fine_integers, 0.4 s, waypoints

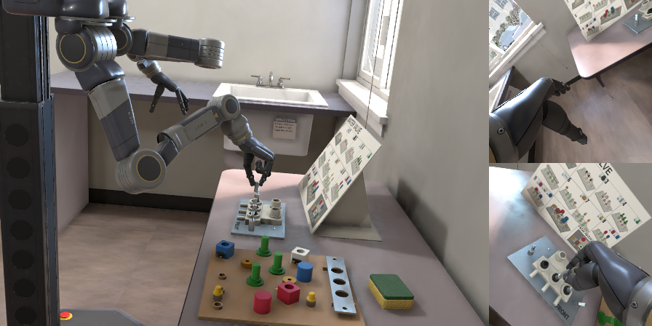R 513 -55 112, 0 0 -100, 99 13 0, 0, tips 15 36 124, 16 58 125, 7 44 66, -10 41 58, -21 41 52. L 245 438 205, 0 0 -100, -100 0 0, 96, tips 15 12 123, 21 -106 124, 4 -106 125, -13 -107 122, -28 -104 102. Base. Camera 305 -1387 556, 12 95 -28, 99 -10 8
51312,-5477,11164,20743,23592,-76,22,1511,3613,12415,1577,5839,12545,653,4430,6562,-985,4131,5791,-2123,4089,5207,24457,43819,20513,22210,-22204,-34,9600,1506,1199,12309,2109,-10567,12423,401,-10621,12530,-1253,-10689,12154,-2814,-10438,10221,0,0,0

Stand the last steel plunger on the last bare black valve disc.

52213,-792,8400,20352,23935,-16,0,1605,4322,12205,1704,5111,12299,644,4423,6540,-994,4144,5763,-2083,4094,5205,24443,43848,20497,22210,-22208,-32,9600,1506,1199,12309,2109,-10567,12423,401,-10620,12530,-1253,-10689,12155,-2814,-10438,10222,0,-3,1
